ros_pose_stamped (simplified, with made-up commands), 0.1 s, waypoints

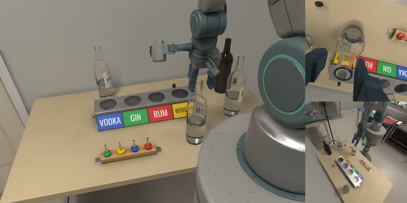R 445 22 257, 25 1 -97, 5 100 3, 50. Base. Camera -203 285 717, 79 -14 -60, -21 -98 -5
pose: {position: {x: 0.4451, y: 0.0221, z: 0.2568}, orientation: {x: 0.028, y: 0.991, z: 0.009, w: 0.127}}
gripper: {position: 0.0500}
base: {forward: 0.0000, left: 0.0000, turn_left: 0.000}

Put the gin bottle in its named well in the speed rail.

pose: {position: {x: 0.4448, y: 0.0196, z: 0.2440}, orientation: {x: 0.021, y: 0.991, z: 0.008, w: 0.128}}
gripper: {position: 0.0360}
base: {forward: -0.0001, left: 0.0002, turn_left: 0.000}
